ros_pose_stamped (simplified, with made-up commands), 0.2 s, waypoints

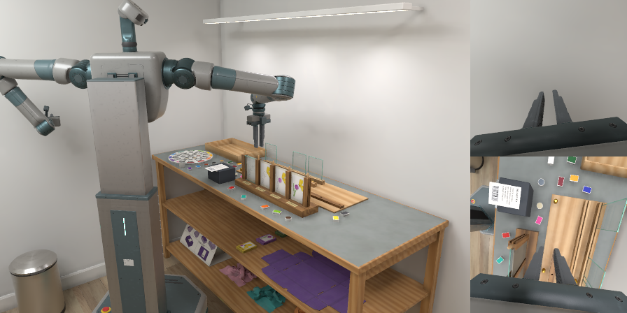R 423 -525 203, -1 0 -100, 71 -70 -1, 26. L 362 651 361, 87 49 4, 50 -87 -1, 22. Base. Camera -1623 -722 774, 94 15 -30, 15 -99 -2
right_pose: {position: {x: 0.4232, y: -0.5253, z: 0.2031}, orientation: {x: -0.922, y: -0.387, z: 0.003, w: 0.001}}
right_gripper: {position: 0.0258}
left_pose: {position: {x: 0.3622, y: 0.6510, z: 0.3606}, orientation: {x: -0.671, y: -0.175, z: -0.696, w: 0.187}}
left_gripper: {position: 0.0217}
base: {forward: 0.0000, left: 0.0000, turn_left: 0.000}

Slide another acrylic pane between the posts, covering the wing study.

right_pose: {position: {x: 0.4992, y: -0.5430, z: 0.1941}, orientation: {x: -0.922, y: -0.387, z: 0.003, w: -0.003}}
left_pose: {position: {x: 0.3616, y: 0.6513, z: 0.3605}, orientation: {x: -0.671, y: -0.176, z: -0.696, w: 0.187}}
